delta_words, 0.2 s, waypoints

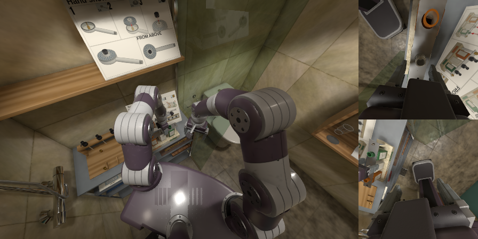R 89 605 325, 0 100 0, 94 0 -34, 94. L -118 801 468, 0 100 -1, -53 0 85, 60. Base. Camera 958, 0 82 58, 100 0 0

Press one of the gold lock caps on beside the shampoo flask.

R right 0 tipaway 0 L up 5 tipaway 0 B500500500
